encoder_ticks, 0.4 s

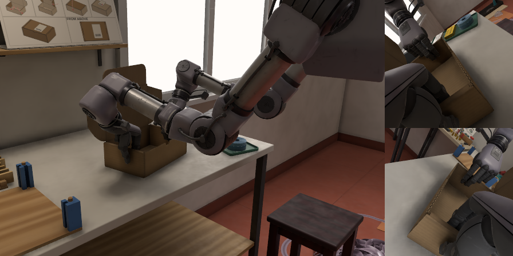R joints 27 -7 83 32 -101 -75, 534 -109 49, 2 2 -100, 7 100 2, 3, tips 14 36 123, 21 54 124, 5 54 124, -12 43 56, -28 40 51. L joints 29 -5 78 37 -102 -78, 543 114 50, 2 -6 -100, 0 100 -6, 3, tips 14 -33 123, 21 -50 125, 5 -51 124, -12 -43 56, -28 -40 51. Torso joints 454. Base. Camera -89 908 472, 45 -84 -31, -88 -48 3
2351,1964,2988,2412,893,1199,3,14,36,123,21,54,124,5,54,124,-12,43,56,-28,40,51,2383,1989,2937,2469,890,1155,3,14,-33,123,21,-50,125,5,-51,124,-12,-43,56,-28,-40,51,454,0,0,2048

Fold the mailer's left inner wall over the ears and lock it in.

2352,1969,2996,2427,881,1211,4,14,35,123,21,54,124,5,54,124,-12,43,56,-28,40,51,2368,1990,2925,2467,902,1146,0,21,-73,103,19,-29,114,5,-32,113,-12,-43,56,-27,-40,52,453,0,0,2048
